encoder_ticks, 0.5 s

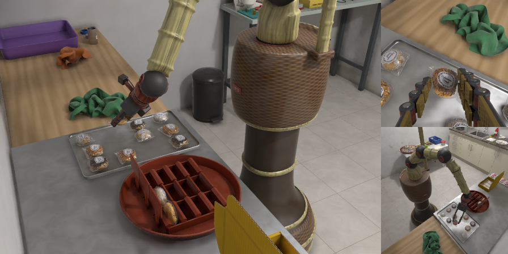R joints -21 48 26 74 120 -54 126, 704 55 80, 23 -67 -71, -87 -47 16, 45. Torso joints 343. Base. Camera 981 1226 778, -36 -77 -53, -90 43 -1
1804,2592,2338,2893,3410,1433,3486,45,343,0,0,2048

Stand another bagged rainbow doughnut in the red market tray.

1773,2560,2349,2925,3410,1429,3496,45,343,0,0,2048
